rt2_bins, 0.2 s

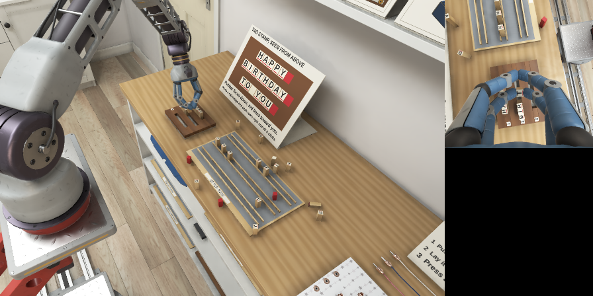R 702 295 101, -6 -44 -89, -99 14 0, 0, tips 18 -6 145, 18 4 145, -18 13 146, -18 -10 146. Base. Camera 294 -554 834, 38 59 -72, 85 -53 1

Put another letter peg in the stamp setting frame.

0 132 141 123 128 127 146 255 128 128 128 128 128 128 128 128 128 128 128 128 128 128 128
